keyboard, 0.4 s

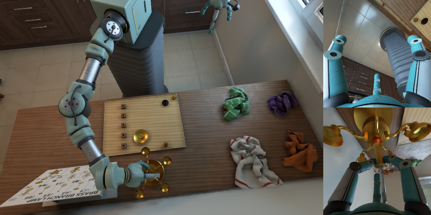R -76 783 3, 51 86 5, 49 -34 80, 35, tips 0 -8 147, 19 12 147, -39 22 147. L 265 584 752, 0 100 0, -34 0 -94, 142, tips 0 82 147, 71 -41 147, -71 -41 147. Base. Camera 1010, -2 92 39, 100 2 0

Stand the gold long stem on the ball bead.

R> z15 thumb 0 -17 2 index 18 13 3
